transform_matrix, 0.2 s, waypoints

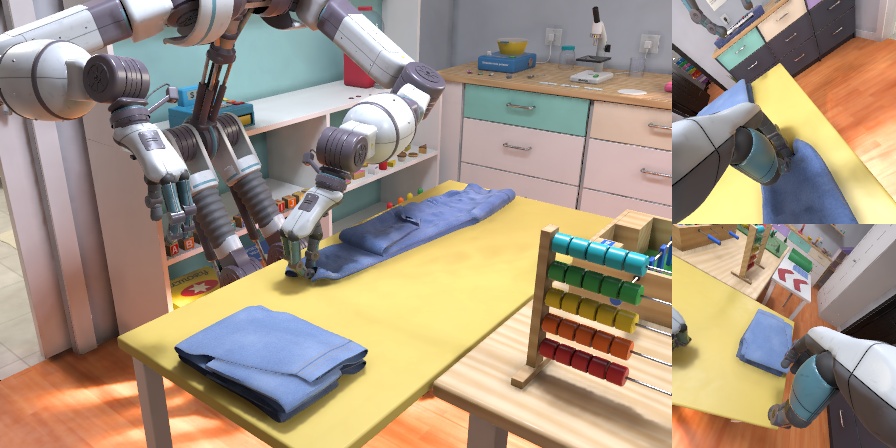R 466 -611 204, -10 1 -100, 97 -24 -9, 69, tips 21 14 153, 30 102 154, 6 103 155. L 540 -334 26, 0 11 -99, 5 99 11, 0, tips 22 -52 151, 30 -70 154, 6 -67 153. Base. Camera 1345 -1262 635, -57 73 -39, 79 61 -2
right matrix: 0.237 0.967 -0.095 0.466 0.971 -0.237 0.008 -0.611 -0.014 -0.095 -0.995 0.204; gripper: 0.069; thumb: 0.021 0.014 0.153; index: 0.030 0.102 0.154; middle: 0.006 0.103 0.155
left matrix: -0.999 0.054 0.005 0.540 0.054 0.993 0.109 -0.334 0.001 0.109 -0.994 0.026; gripper: 0.000; thumb: 0.022 -0.052 0.151; index: 0.030 -0.070 0.154; middle: 0.006 -0.067 0.153
base: 0.000 0.000 0.000

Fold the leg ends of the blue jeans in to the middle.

right matrix: 0.237 0.967 -0.096 0.466 0.971 -0.237 0.008 -0.611 -0.015 -0.095 -0.995 0.204; thumb: 0.021 0.013 0.153; index: 0.030 0.103 0.154; middle: 0.006 0.102 0.155
left matrix: -0.999 0.054 0.006 0.541 0.054 0.994 0.100 -0.331 0.000 0.100 -0.995 0.041; thumb: 0.025 -0.074 0.141; index: 0.029 -0.052 0.146; middle: 0.007 -0.060 0.150
